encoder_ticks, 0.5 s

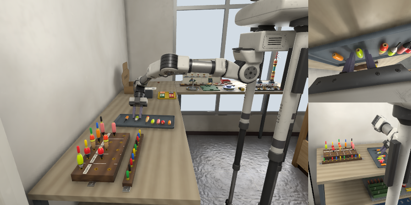R joints -5 99 122 75 91 95 30, 792 -141 23, 7 61 -79, -99 12 0, 29. Torso joints 616. Base. Camera 657 866 457, 2 -95 -32, -100 -2 -2
1996,3174,3432,2902,3085,3131,2387,29,616,0,0,2048

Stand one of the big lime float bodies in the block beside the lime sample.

1996,3175,3432,2902,3085,3131,2387,14,616,0,0,2048
